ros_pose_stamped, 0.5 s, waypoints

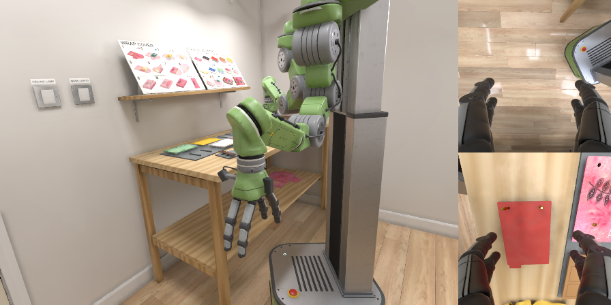R 169 -514 72, 0 0 -100, 85 -52 0, 124, tips 18 -70 147, 18 70 146, -18 70 146, -18 -70 146. L 290 511 5, 0 0 -100, -56 -83 0, 126, tips 18 74 147, 18 -74 147, -18 -74 147, -18 74 147. Base. Camera 286 1011 324, 9 -96 -25, -99 -8 -7
right_pose: {position: {x: 0.1691, y: -0.5143, z: 0.0722}, orientation: {x: 0.872, y: 0.490, z: 0.002, w: 0.000}}
right_gripper: {position: 0.1241}
right_thumb: {thumb_x: 0.0184, thumb_y: -0.0699, thumb_z: 0.1471}
right_index: {index_x: 0.0184, index_y: 0.0702, index_z: 0.1462}
right_middle: {middle_x: -0.0184, middle_y: 0.0700, middle_z: 0.1465}
right_ring: {ring_x: -0.0184, ring_y: -0.0698, ring_z: 0.1461}
left_pose: {position: {x: 0.2899, y: 0.5107, z: 0.0048}, orientation: {x: 0.955, y: -0.295, z: 0.001, w: 0.001}}
left_gripper: {position: 0.1261}
left_thumb: {thumb_x: 0.0184, thumb_y: 0.0740, thumb_z: 0.1466}
left_index: {index_x: 0.0184, index_y: -0.0741, index_z: 0.1465}
left_middle: {middle_x: -0.0184, middle_y: -0.0741, middle_z: 0.1465}
left_ring: {ring_x: -0.0184, ring_y: 0.0741, ring_z: 0.1465}
base: {forward: 0.0000, left: 0.0000, turn_left: 0.000}

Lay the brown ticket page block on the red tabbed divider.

right_pose: {position: {x: 0.2322, y: -0.6885, z: 0.0741}, orientation: {x: 0.882, y: 0.472, z: 0.003, w: 0.002}}
right_gripper: {position: 0.1237}
right_thumb: {thumb_x: 0.0184, thumb_y: -0.0690, thumb_z: 0.1472}
right_index: {index_x: 0.0184, index_y: 0.0703, index_z: 0.1463}
right_middle: {middle_x: -0.0184, middle_y: 0.0696, middle_z: 0.1466}
left_pose: {position: {x: 0.2904, y: 0.5093, z: 0.0057}, orientation: {x: 0.955, y: -0.295, z: 0.001, w: 0.000}}
base: {forward: 0.0001, left: 0.0001, turn_left: 0.000}
